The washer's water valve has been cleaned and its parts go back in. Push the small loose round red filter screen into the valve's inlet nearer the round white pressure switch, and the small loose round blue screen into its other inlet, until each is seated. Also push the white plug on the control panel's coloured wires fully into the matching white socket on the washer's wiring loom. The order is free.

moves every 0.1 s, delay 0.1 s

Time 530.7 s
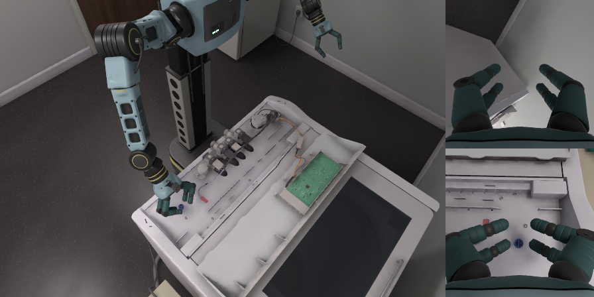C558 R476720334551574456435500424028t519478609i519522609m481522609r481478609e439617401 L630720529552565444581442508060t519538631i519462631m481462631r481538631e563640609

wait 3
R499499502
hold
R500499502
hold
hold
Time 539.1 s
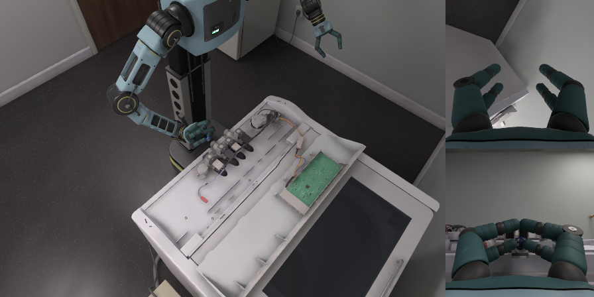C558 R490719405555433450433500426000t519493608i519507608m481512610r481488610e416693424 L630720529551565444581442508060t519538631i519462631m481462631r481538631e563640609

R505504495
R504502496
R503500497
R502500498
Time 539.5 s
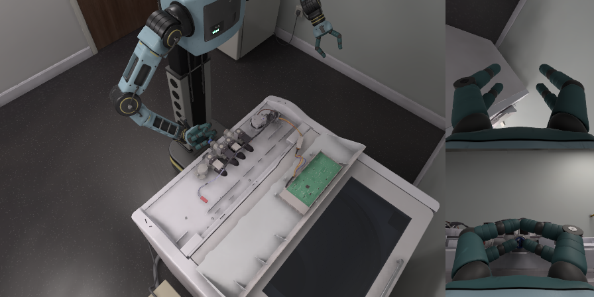C558 R492720404555433450433500426000t519493608i519507608m481512610r481488610e418695424 L630720529551565444581442508060t519538631i519462631m481462631r481538631e563640609

hold
R500500499
hold
hold
hold
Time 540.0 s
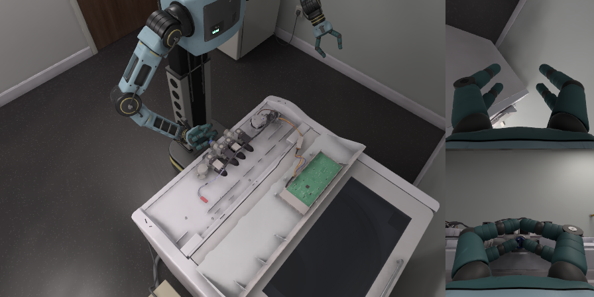C558 R492720403555433450433500426000t519493608i519507608m481512610r481488610e418695424 L630720529551565444581442508060t519538631i519462631m481462631r481538631e563640609

hold
R499499499
R500499499
hold
R501500499
R501500498
R501500498
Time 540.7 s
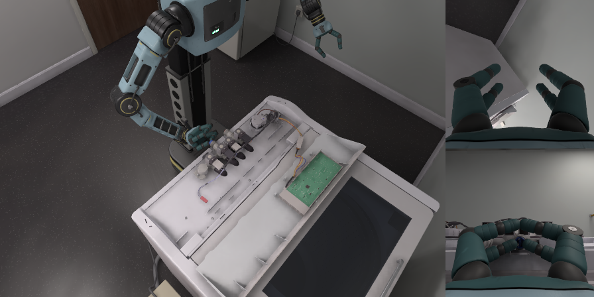C558 R492720403555433450433500426000t519493608i519507608m481512610r481488610e418695424 L630720529551565444581442508060t519538631i519462631m481462631r481538631e563640609

R501500498
R501500498
R501500498
hold
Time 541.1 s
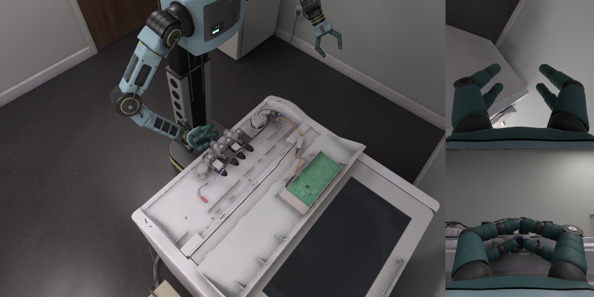C558 R493720402555433450433500426000t519493608i519507608m481512610r481488610e419695424 L630720529551565444581442508060t519538631i519462631m481462631r481538631e563640609

R501500499
hold
hold
hold
Rt500498500i500502500m500498498r500502498
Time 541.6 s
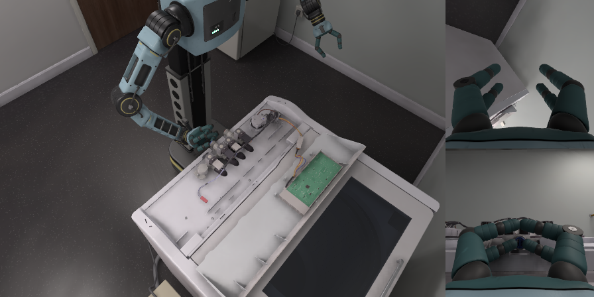C558 R493720402555433450432500426000t519493608i519507608m481512610r481488610e419695424 L629720529552565444581442508060t519538631i519462631m481462631r481538631e563640609

Rt500493501i500506501m500502499r500498499
Rt500490501i500509501m500505500r500495499
Rm500505500r500494500
Ri500505500m500506500r500494500
Rm500505501
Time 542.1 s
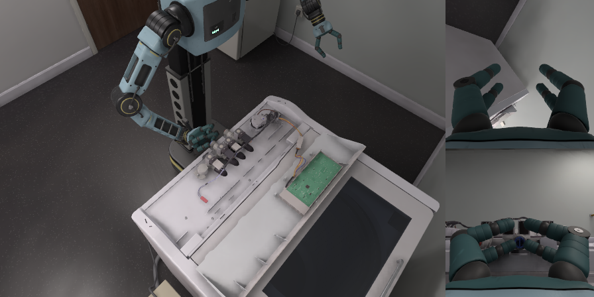C558 R493720402555433450432500426014t519485609i519514609m481514608r481486609e419695424 L630720529552565444581442508060t519538631i519462631m481462631r481538631e563640609

Rm500502501
Rr500501500
R497499502m500499500r500501500
R495499504
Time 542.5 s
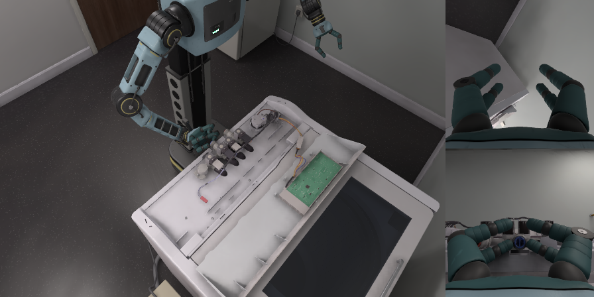C558 R493720402555433450432500426018t519483609i519517609m481518609r481483609e419695424 L630720529551565444581442508060t519538631i519462631m481462631r481538631e563640609

R494499504
R495500504
hold
hold
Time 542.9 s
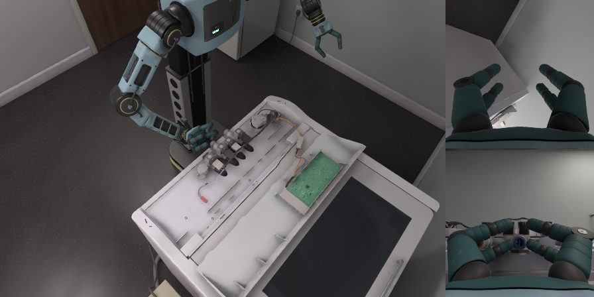C558 R492720403555433450432500426018t519483609i519517609m481517609r481483609e418695424 L630720529551565444581442508060t519538631i519462631m481462631r481538631e563640609

hold
hold
R494499505
R489499509
R485499512
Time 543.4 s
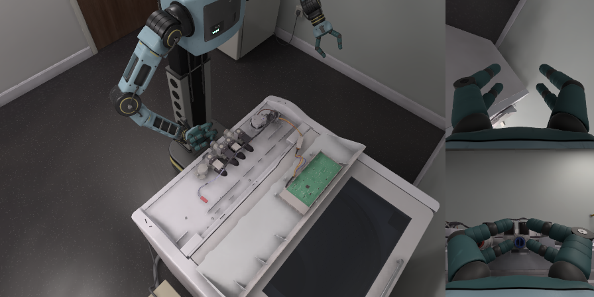C558 R491720404555433450432500426018t519483609i519517609m481517609r481483609e417694424 L630720529551565444581442508060t519538631i519462631m481462631r481538631e563640609

R486500512
R489500509
hold
hold
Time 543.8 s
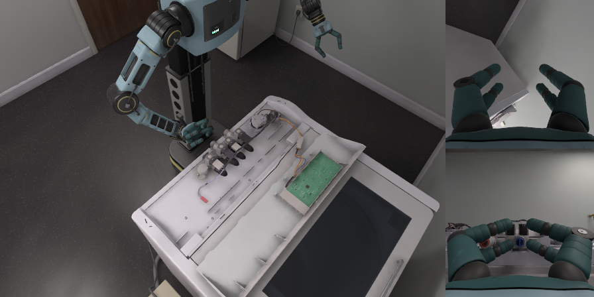C558 R487720407555433450433500426018t519483609i519517609m481517609r481483609e416693425 L630720529552565444581442508060t519538631i519462631m481462631r481538631e563640609

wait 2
Rt500498502i500502502m500501502r500498503
Rt500488513i500512513m500511513r500489514
Rt500472521i500530522m500529522r500471522
Rt500462518i500542519m500541519r500459519
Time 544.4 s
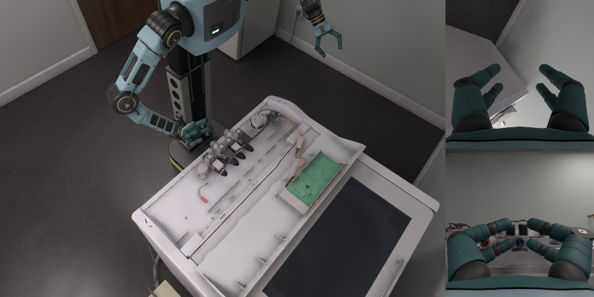C558 R487720408555433450433500426024t519480614i519519613m481520613r481480613e416693425 L630720529552565444581442508060t519538631i519462631m481462631r481538631e563640609

Rt500464509i500537510m500537510r500463510
Ri500524502m500525502r500475502
Rt500490499m500512499
hold
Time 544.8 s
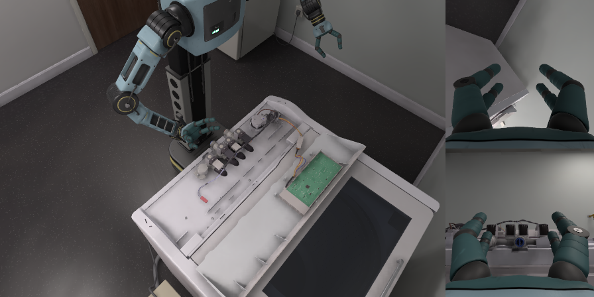C558 R487720408555433450433500426109t519437632i519562632m481561632r481438632e416693425 L630720529551565444581442508060t519538631i519462631m481462631r481538631e563640609

hold
R500500500501500501500t500511500i500489500m500488500r500512500
R500500500502500502500t500512500m500488500
R499500500502500502500t500511499i500489499m500489499
